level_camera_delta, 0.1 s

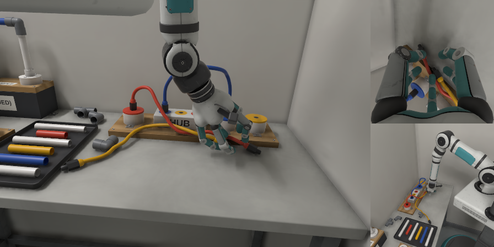R 129 274 553, 55 82 19, -74 37 56, 54, tips 0 -35 147, 33 -11 147, 20 28 147, -21 29 147, -33 -11 147. Base. Camera 321, 2 39 92, 100 -4 0

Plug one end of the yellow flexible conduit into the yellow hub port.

R505509503500500500501t500500500i500500500m500500500r500499500l501500500 B500500500
